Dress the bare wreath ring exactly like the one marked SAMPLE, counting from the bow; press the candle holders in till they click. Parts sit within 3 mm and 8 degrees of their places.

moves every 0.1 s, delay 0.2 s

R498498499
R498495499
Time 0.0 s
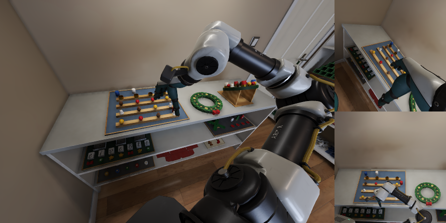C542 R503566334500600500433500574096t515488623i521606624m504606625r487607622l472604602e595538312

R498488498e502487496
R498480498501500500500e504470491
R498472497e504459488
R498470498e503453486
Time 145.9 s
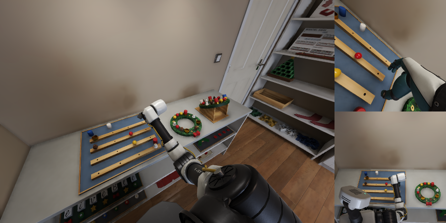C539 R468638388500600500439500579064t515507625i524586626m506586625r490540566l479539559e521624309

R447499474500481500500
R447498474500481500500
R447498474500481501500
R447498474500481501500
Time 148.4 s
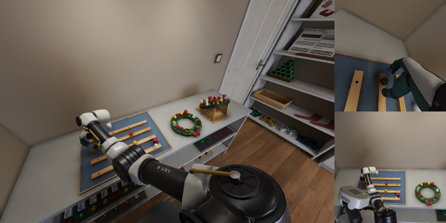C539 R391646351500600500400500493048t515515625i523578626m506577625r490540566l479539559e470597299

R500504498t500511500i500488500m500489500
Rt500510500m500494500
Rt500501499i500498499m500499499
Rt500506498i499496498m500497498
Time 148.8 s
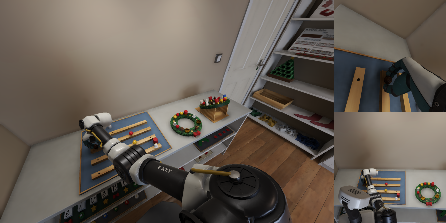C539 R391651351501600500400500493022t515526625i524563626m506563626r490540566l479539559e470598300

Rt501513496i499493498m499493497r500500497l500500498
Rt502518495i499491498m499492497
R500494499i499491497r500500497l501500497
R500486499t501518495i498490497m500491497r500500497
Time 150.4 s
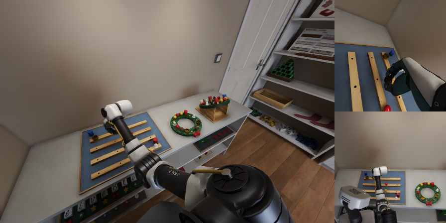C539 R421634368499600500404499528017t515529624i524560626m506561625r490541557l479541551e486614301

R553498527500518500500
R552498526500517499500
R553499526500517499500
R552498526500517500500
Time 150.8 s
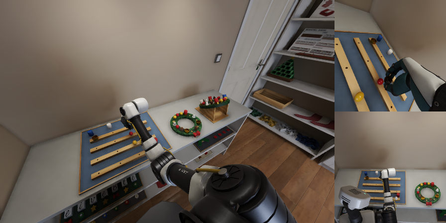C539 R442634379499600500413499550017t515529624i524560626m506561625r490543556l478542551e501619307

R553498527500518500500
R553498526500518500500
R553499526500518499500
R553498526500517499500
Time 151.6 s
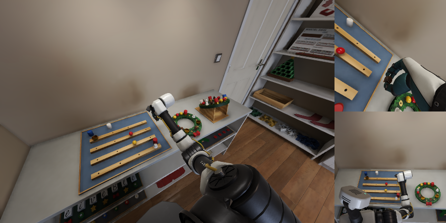C539 R484634401500600500447500585017t515529624i524560626m506561625r490543556l478542551e534618318

R552498526500517500500
R553498526501517499500
R553498526501518499500
R552498526501518500500
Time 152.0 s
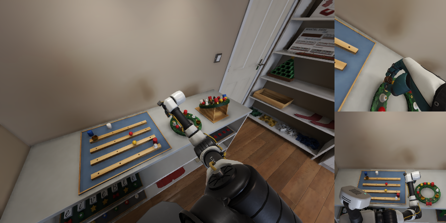C539 R505634412500600500469500595017t515529624i524560626m506561625r490543556l478542551e547612322

R552497526500517500500
R552497526500517500500
R551499525501517499500
R549502524501517499500
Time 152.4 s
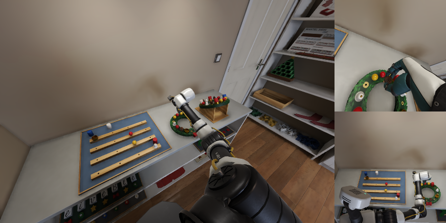C539 R526634424500600500492500600017t515529624i524560626m506561625r490543556l478542551e554605325

R542508520501514499500
R529517513500510500500
R514522506
R504520501501502499500
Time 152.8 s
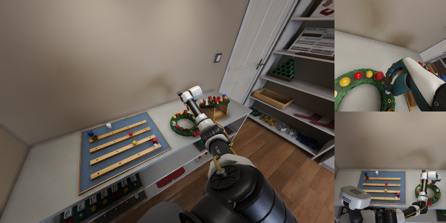C539 R545636434500600500515500599017t515529624i524560626m506561625r490543556l478542551e551599330

R499513499
R499507498
R500501498
hold
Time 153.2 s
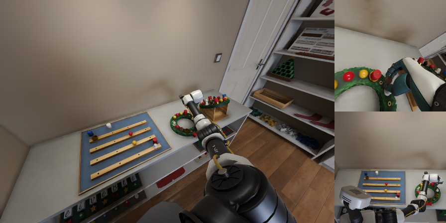C539 R549644436500600500519500598017t515529624i524560626m506561625r490543556l478542551e548599331

hold
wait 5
R499498497
hold
hold
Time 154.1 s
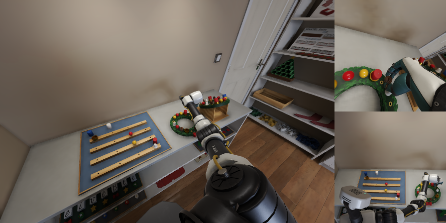C539 R549645436500600500519500598017t515529624i524560626m506561625r490543556l478542551e548599331

hold
R500498497
R499500497
R498502496
R498503497
R499503497
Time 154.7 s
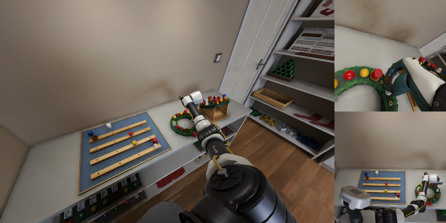C539 R549645436500600500519500598017t515529624i524560626m506561625r490543556l478542551e548600330

R499501498
R500501498
R500500498
R500500498
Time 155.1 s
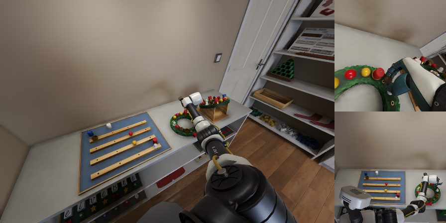C539 R548647435500600500519500598017t515529624i524560626m506561625r490543556l478542551e547600330

R500502498
R500503498
R500504497
R500504497t500517495i498490497m500491496
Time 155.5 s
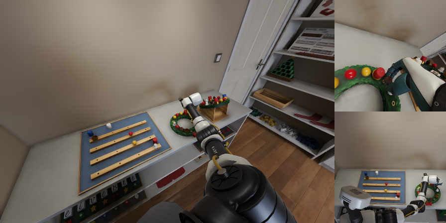C539 R548648436500600500519500598017t515529624i524560626m506561625r490543556l478542551e547600330

R500504497
R499503498
R499501498
hold
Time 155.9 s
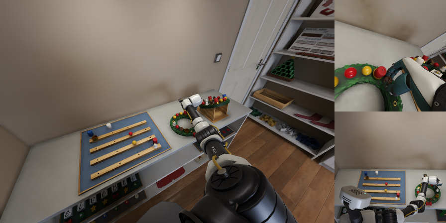C539 R548651436500600500519499598017t515529624i524560626m506561625r490543556l478542551e546601330

hold
Rt501512497i499493498m500494498
R500497497t500504499i500498499m500498499
Rt500499500i500501500m500501500
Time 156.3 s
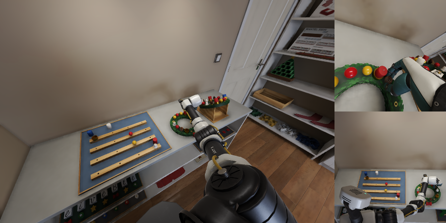C539 R548651436500600501519499598017t515528624i524560626m506561625r490543556l478542551e546601330

R500495497t500497500i499503500m500503500
R500491497t500495500i500506500m500506500
R500485498t500483500i500520499m500519499r500499502l500499501
R500477498t500477500i500527499m500527499r500498506l500498505
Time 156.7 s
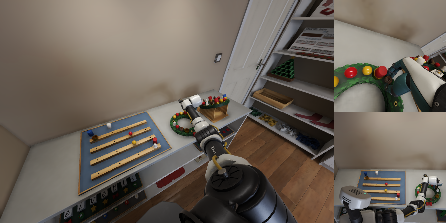C539 R548651435500600500519500598023t514526624i524563626m506565626r490543556l478542551e546601330

R500471498t501483500i499521500m500519500r500498504l500499504
R500471498i499509500r500498506l501499506
R500475498i500501500r500499505
R500484498l501499504
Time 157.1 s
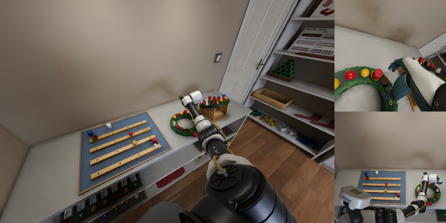C539 R548643435500600501519499598070t515505625i524590626m507590625r490541560l478540555e549600330

Rl500500502
Rr500500501
hold
hold
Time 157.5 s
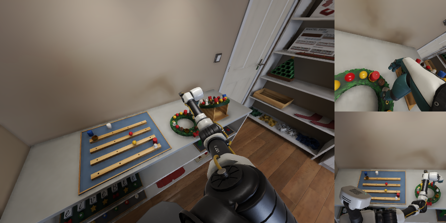C539 R548638435500600500519500598071t515504625i524589626m507590625r490540565l479539559e550598330

B503503504
B510512515
B519525530
B527536542
B531542549
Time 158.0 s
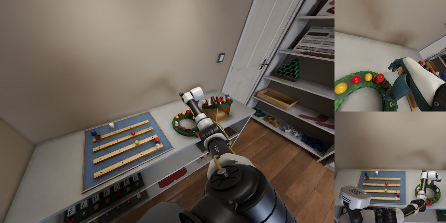C539 R547638435499600500519500598071t515504625i524589626m507590625r490540566l478539559e550598330

B532542550
B528537544
B520527532
R507499497500500501500 B510514517
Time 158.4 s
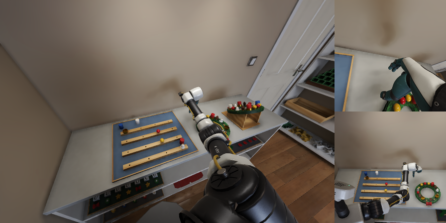C539 R548638435501600500519499598071t515504625i524589626m507590625r490540566l479539559e556599329

R507498497
hold
hold
hold
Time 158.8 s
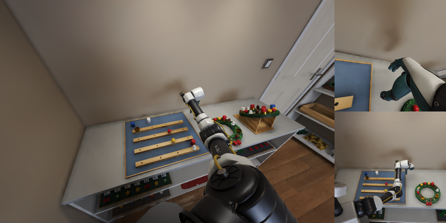C539 R550638435500600500519500598071t515504625i524589626m507590625r490540566l479539559e552598331

hold
hold
hold
hold
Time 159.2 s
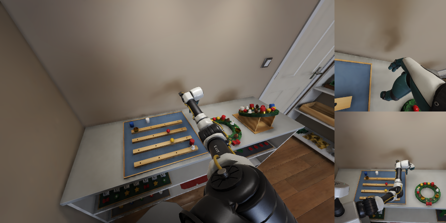C539 R548638435500600500519500598071t515504625i524589626m507590625r490540566l479539559e550598330

hold
hold
R492498495
R484498491
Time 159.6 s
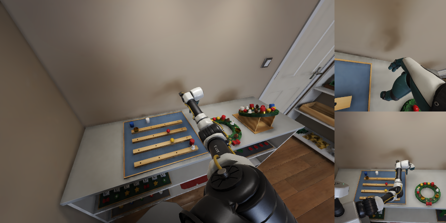C539 R548638435500600500519500598071t515504625i524589626m507590625r490540566l479539559e550598331

R473498486
R466497484
R456498480500501500500
R450498477
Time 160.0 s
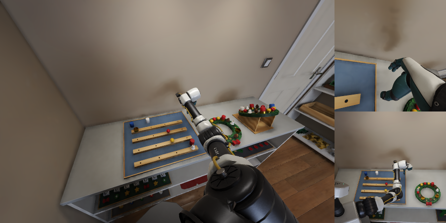C539 R541638432500600500519500598071t515504625i524589626m507590625r490540566l479539559e550601329

R446499475
R446498476
R446498476
R446498476
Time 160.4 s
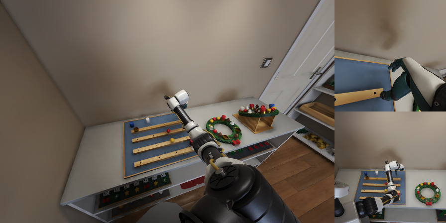C539 R521638423500600501520499598071t515504625i524589626m507590625r490540566l479539559e543609325

R446498475500501500500
R446499475
R446498476
R445498476
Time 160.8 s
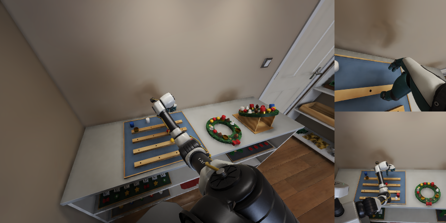C539 R500638414500600501521499598071t515504625i524589626m507590625r490540566l479539559e529615320

R446499476499501500500
R445499475
R446499475
R446498476
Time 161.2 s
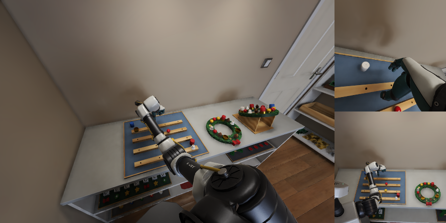C539 R478638405500600500522500598071t515504625i524589626m507590625r490540566l479539559e511617314

R447499476
R450500477500501500500
R457503480
R466506485
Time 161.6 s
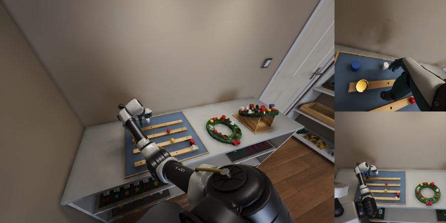C539 R457638395501600500522500597071t515504625i524589626m507590625r490540566l479539559e494615307

R478509490
R490511494
R497507497
R499504498
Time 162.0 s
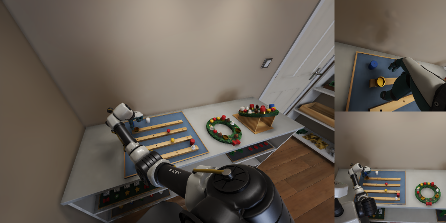C539 R445642390501600500523500597071t515504625i524589626m507590625r490540566l479539559e485612303

hold
hold
hold
hold
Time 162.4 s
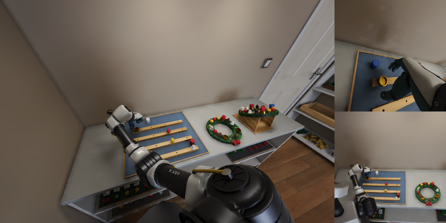C539 R445644390500600500523500597071t515504625i524589626m507590625r490540566l479539559e485612302

hold
hold
R501498500
hold
R500498499
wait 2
R500508499t500511500i500489500m500488500
R500517499
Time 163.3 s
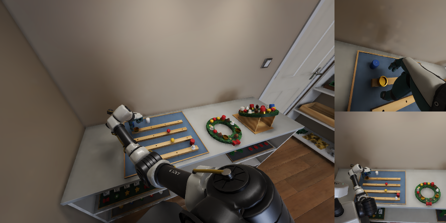C539 R445644390500600500523500597071t515504625i524589626m507590625r490540566l479539559e485612302

R500521499t500510500i500489500m500488500
R500516499501500501500t500509500i500488500m500487500
R500510499t499509500i500487500m500487500
R500505499t499510500i500487500m500488500
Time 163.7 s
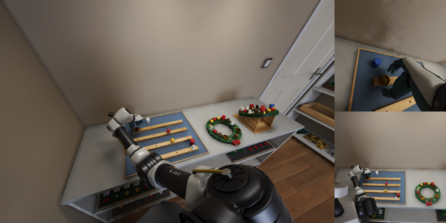C539 R445649390500600500523500597049t516514625i524578626m506578626r490540566l479539559e486613302

Rt500511500i500494500m500499500
Rt501503499i499498499m500498499
R500500498t501510497i499495498m499494497r500500498l500500498
Rt502517495i498491497m499490496r500500497l501500497
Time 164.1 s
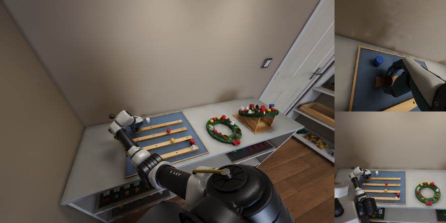C539 R445652390500600501523500597031t515521625i524567626m507567626r490540566l479539559e486614301

Rt502518495i499490497
R500495498t502519495i499489497m500490497r500500497l501501497
R500487498r500500497
R501475499l500500498
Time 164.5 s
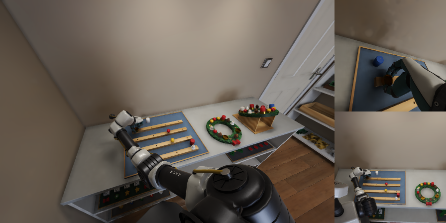C539 R445653390500600500523500597029t515523624i524567625m506566625r490540563l479539557e486614301

R502463499500501500500i498489497r500500497l500500498
R511459500500503500500
R526461502500506500500r500501497l500501498
R542472505500510499500
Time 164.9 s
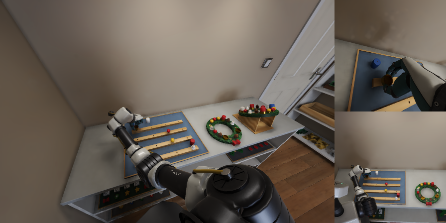C539 R445645390500600500523500597029t515523624i525566625m506566625r491540560l479540554e486613302

R553485507500513499500
R558494507500514500500t501519495r499501499l500501499
R559498507500514500500
R558498506500515500500
